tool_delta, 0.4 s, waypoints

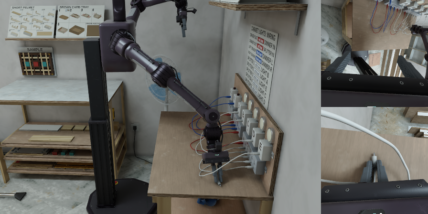R 248 747 1012, 8 84 -54, -99 0 -15, 11. L 159 214 1911, 9 87 -49, -3 -49 -87, 110. Base. Camera 1622, 0 37 93, 100 1 0

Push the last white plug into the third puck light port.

R521497444504500493490 L501501501 B500500500
